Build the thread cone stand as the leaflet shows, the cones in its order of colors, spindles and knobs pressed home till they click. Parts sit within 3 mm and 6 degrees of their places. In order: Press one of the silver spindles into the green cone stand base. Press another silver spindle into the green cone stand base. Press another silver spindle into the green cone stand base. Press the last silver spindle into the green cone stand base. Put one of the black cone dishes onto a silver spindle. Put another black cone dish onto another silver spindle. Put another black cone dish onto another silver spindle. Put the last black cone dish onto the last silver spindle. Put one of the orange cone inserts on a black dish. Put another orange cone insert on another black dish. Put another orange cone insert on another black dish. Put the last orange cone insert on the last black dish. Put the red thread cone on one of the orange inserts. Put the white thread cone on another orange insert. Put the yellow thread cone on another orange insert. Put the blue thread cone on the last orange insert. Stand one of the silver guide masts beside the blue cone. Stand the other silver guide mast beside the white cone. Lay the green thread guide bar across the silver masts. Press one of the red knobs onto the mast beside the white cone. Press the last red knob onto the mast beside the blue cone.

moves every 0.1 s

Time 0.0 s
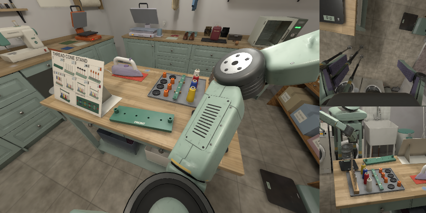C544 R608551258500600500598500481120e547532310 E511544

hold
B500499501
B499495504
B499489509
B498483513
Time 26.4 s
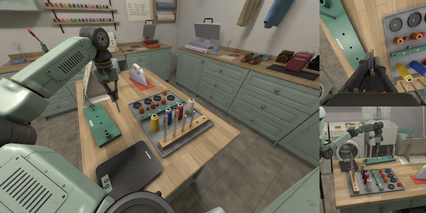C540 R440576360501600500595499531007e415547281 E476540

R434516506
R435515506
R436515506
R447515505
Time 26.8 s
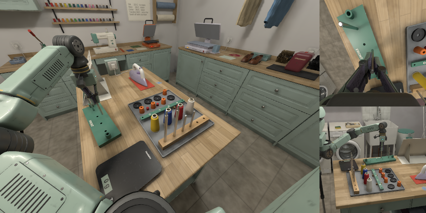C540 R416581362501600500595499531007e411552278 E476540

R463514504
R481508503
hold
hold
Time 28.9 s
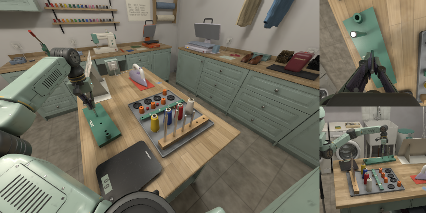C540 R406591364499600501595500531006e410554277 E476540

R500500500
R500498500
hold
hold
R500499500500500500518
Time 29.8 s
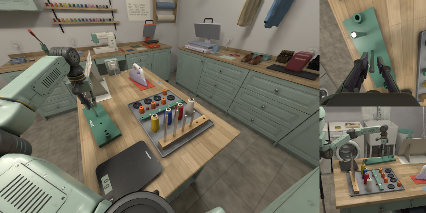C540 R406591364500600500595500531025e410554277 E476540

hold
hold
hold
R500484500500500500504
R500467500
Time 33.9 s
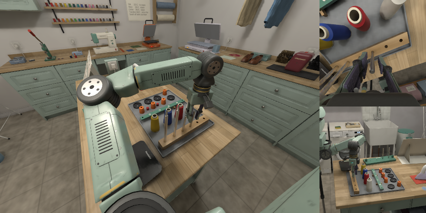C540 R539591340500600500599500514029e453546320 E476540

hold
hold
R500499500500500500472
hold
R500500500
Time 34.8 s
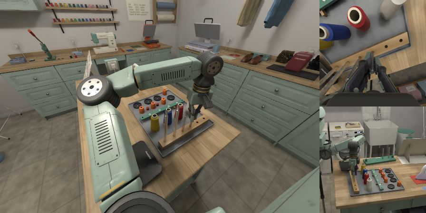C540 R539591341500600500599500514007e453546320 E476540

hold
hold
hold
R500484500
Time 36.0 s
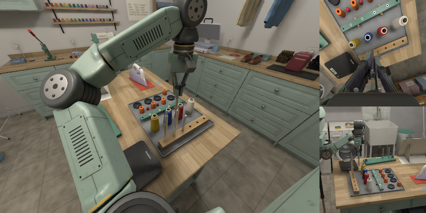C540 R514557342501600500599499514007e444537309 E476540

R433502505e459509470
R434509505e460510467
R434513504e463512466
R435515504e466505459
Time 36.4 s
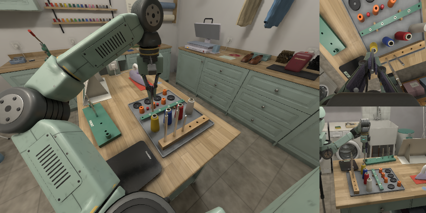C540 R491560344501600500599499514007e427542296 E476540

R435516504e471497454
R437515504e477497457
R436516504e479508466
R436517505e483507468
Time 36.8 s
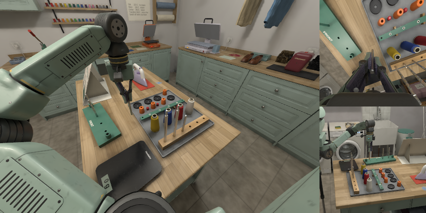C540 R461568347501600500599499514007e416543280 E476540

R435518505e486505470
R436518504e487510476
R437519504e487517482
R438522505e489518486
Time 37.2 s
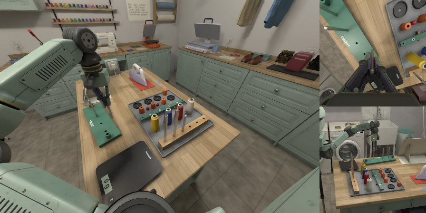C540 R435576349501600500599499514007e410547269 E476540

R443523505e492514489
R455523503e495505488
R469521502e497500489
R486512502e499499494
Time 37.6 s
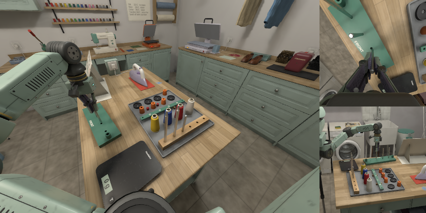C540 R418585350500600500599500514007e408551265 E476540

hold
R500500500
hold
R500500500
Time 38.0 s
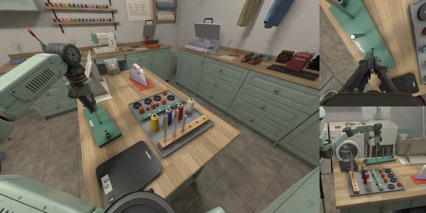C540 R417585350500600500599500514007e407551264 E476540

R500502501
R500505502
R500507501
R500507500
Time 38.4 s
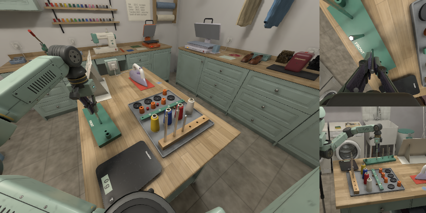C540 R417588351500600500599500514007e407552265 E476540

R500508500
R500510500
R500510500
R500509500
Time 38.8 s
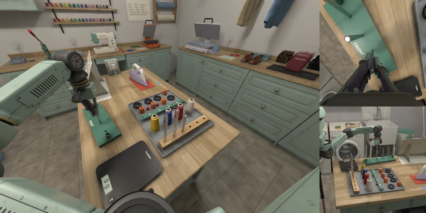C540 R417591351500600500599500514007e406554264 E476540

R500508500
R500510500
hold
hold
R500504500
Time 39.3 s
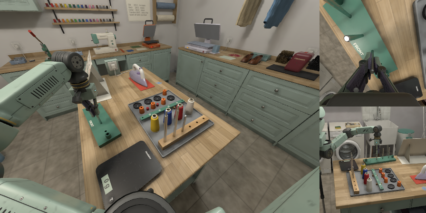C540 R417592351500600500599500514006e406554264 E476540

R500499500
R500498500
hold
hold
R500498500500500500518
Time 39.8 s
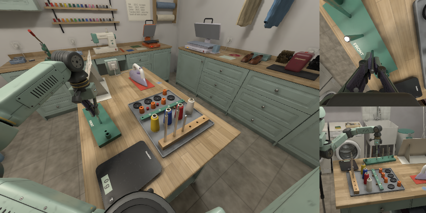C540 R417591351500600500599500514006e406554264 E476540

hold
hold
hold
hold
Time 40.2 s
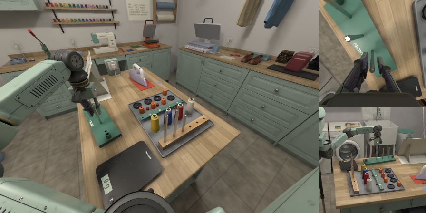C540 R417591351500600500599500514025e406554264 E476540

hold
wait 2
R500485500500500500504
R500468500
R502451500
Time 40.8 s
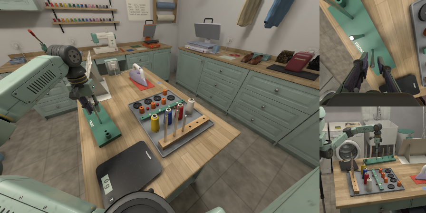C540 R417585351500600500599500514028e408551265 E476540

R506444500
R519452502500498500500
R534465503500497500500
R550485504499496500500
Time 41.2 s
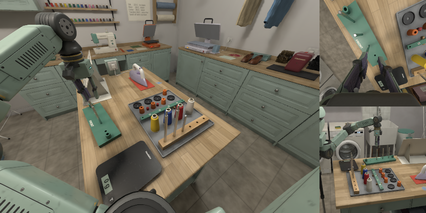C540 R425566351500600501599500516029e413541269 E476540

R561498505499495500500e511487512
R565505506500495500500e511489514
R564506505500495500500e512490516
R565507505500495499500e514490519
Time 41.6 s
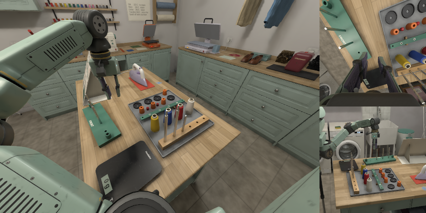C540 R450566353499600500597501523029e418536275 E476540

R565508506500495499500e515493524
R565507506500495499500e514502532
R566507505500495499500e517503535
R566507505500495499500e520507539
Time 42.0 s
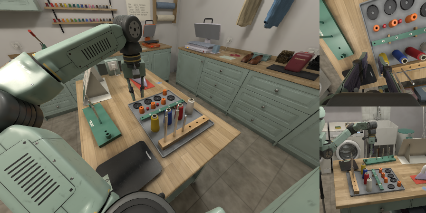C540 R477569355500600500595501530029e425535287 E476540

R566507505500495499500e525505539
R565507505500495499500e529501536
R564506502501495500500e531504536
R561505490501496500500e528504530
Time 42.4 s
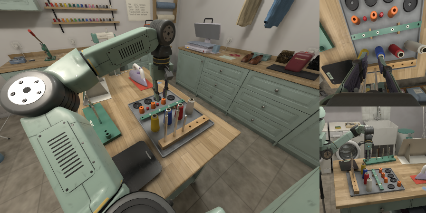C540 R504571356499600500593501537029e437536302 E476540

R556504476500497499500
R547503461e514502513
R537502452e507505510
R525506457
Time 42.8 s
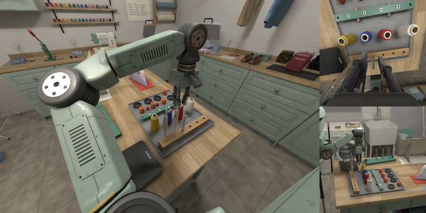C540 R524573342500600500592500540029e444537309 E476540

R515508470
R508506484
hold
hold
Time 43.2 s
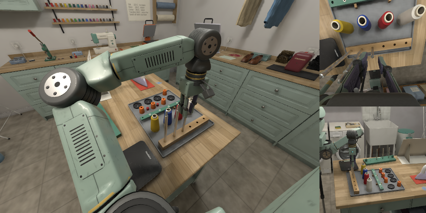C540 R528575333500600500592500540029e444537309 E476540

hold
hold
R499511500
R499522500
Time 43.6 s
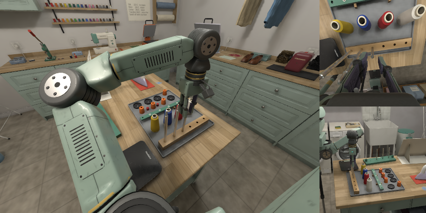C540 R528576333500600500592500540029e444537309 E476540

R499530500
R500530500
R500527500
R500522500
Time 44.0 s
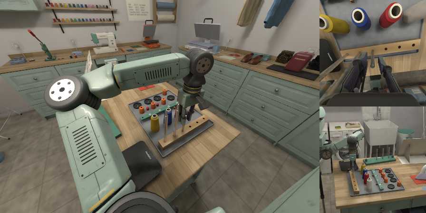C540 R528588333500600500592500540029e442542311 E476540

R500513500
hold
R500500500
hold
R500500500500500500472
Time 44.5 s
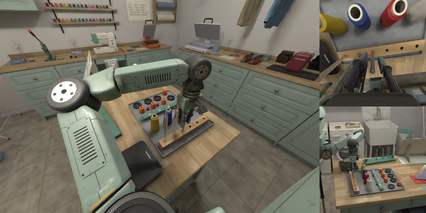C540 R528592333500600500592500540029e441544311 E476540

R500500500
hold
hold
hold
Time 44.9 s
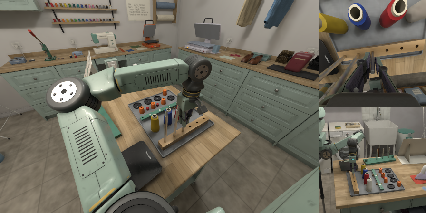C540 R528592333500600500592500540008e441544311 E476540

hold
hold
hold
hold
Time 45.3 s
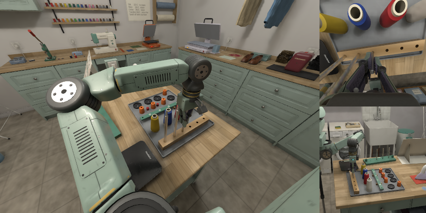C540 R528592333500600500592500540007e441544311 E476540

hold
R500482500
R499463501
R493447505500502500500
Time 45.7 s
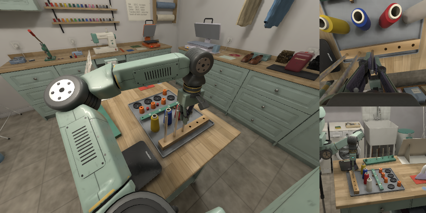C540 R528584334500600500592500540007e442541310 E476540

R484442512500504500500
R471444519500506501500
R460454522500508501500
R446471518500510501500
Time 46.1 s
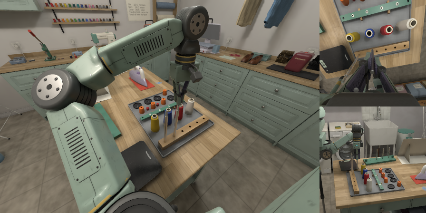C540 R517562340500600500595500532007e441537307 E476540

R437489510500511500500e468513479
R431501503500511500500e461514469
R429508498500512501500e459513461
R430513495500512501500e462513458
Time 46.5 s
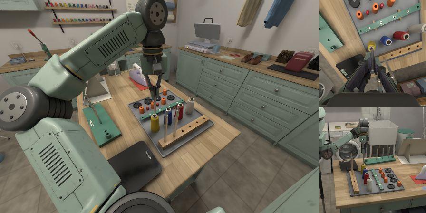C540 R494560343501600500598499519007e426542295 E476540

R431516494500512501500e465508451
R432517493500512501500e471499444
R432518492500511501500e477499447
R432519492500507501500e481502449
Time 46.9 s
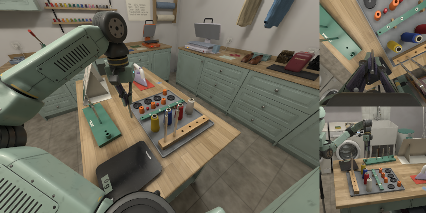C540 R462568340500600500600500500007e413544274 E476540

R434521493500503500500e484510458
R435525493e485517465
R441529493e489512467
R456531495e493508473
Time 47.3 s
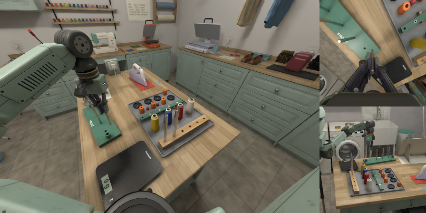C540 R436578338501600500600499497007e407549259 E476540

R473528497
R489517499
R497506500
hold
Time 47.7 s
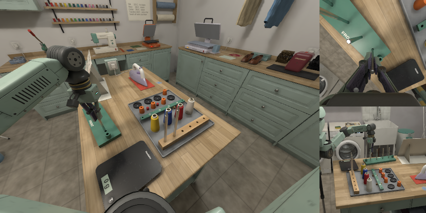C540 R428585337500600500600500497007e405552254 E476540

hold
hold
R500502501
R500505501
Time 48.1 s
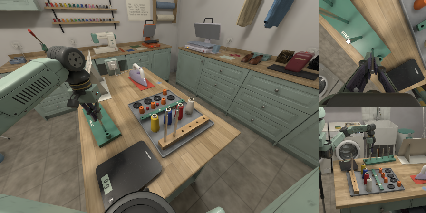C540 R428586337500600500600500497007e405552254 E476540

R500507501
R500508500
R500509500
R500510500
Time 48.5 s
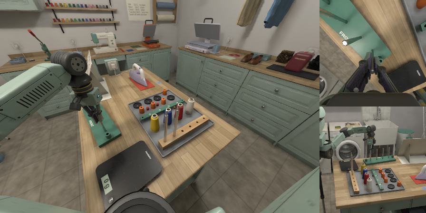C540 R428589337500600500600500497007e405554254 E476540

R500509500
R500509500
R500508500
R500510500
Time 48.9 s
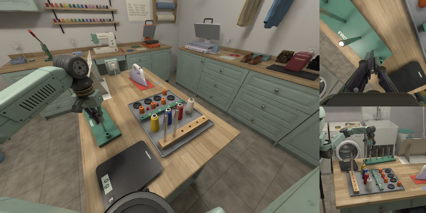C540 R428591337500600500600500497007e404555254 E476540

hold
hold
R499504500
R500499500
R500498500
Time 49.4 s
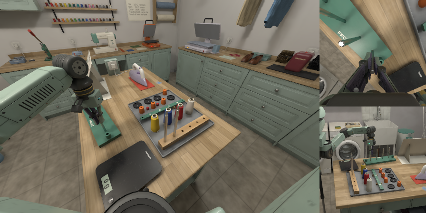C540 R429591337500600500600500497006e404555254 E476540

hold
hold
R500499500
hold
hold
hold
R500500500
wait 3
R500500500500500500518
hold
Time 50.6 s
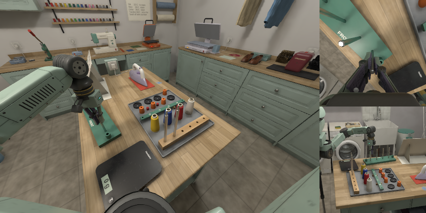C540 R429591337500600500600500497008e404555254 E476540

hold
hold
hold
hold
hold
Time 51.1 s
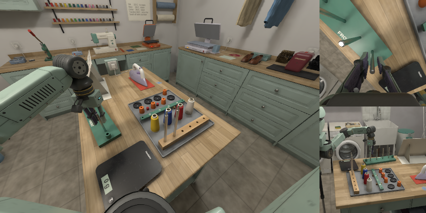C540 R429591337500600500600500497025e404555254 E476540

hold
R500484501500500500540
R502466502500500500540
R509451508501497500540
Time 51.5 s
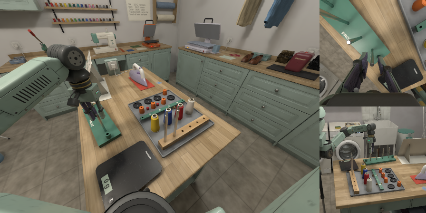C540 R429582338500600500600500498031e405552255 E476540

R518449515502494501538
R531457526502491501500
R541471533503488500500
R548486540504486500500e522476537
